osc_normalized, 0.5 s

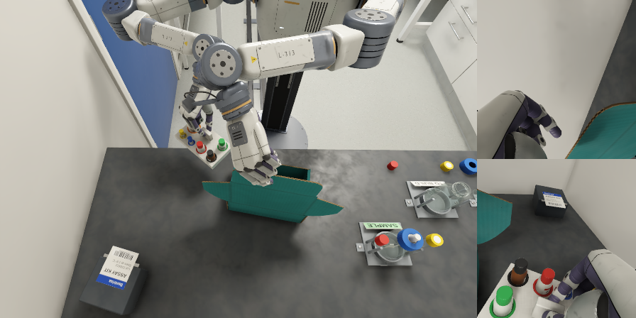R 482 -229 989, 18 25 -95, 82 -58 0, 0, tips 15 35 124, 16 56 126, 7 45 63, -10 43 56, -22 41 51. L 652 -38 1149, -4 64 -77, -100 -5 0, 18, tips 15 -24 124, 15 -70 126, 7 -44 74, -10 -40 66, -22 -39 59. Base. Camera 892 -65 1638, -46 -7 -89, -18 98 1

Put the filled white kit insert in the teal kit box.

[0.177, 0.586, 0.041, 0.006, 0.003, 0.496, 1.00, 0.000, 0.000, 0.000, 0.000, 0.000, 0.000, 0.000, 0.000, 0.000, 0.000, 0.000, 0.000, 0.000, 0.000, 0.000, 0.000, 0.000, 0.000, 0.000, 0.000, 0.000, 0.64, 0.000, 0.000, 0.000, 0.000, 0.000, 0.000, 0.000, 0.000, 0.000, 0.000, 0.000, 0.000, 0.000, 0.000, 0.000, 0.000, 0.000, 0.000]
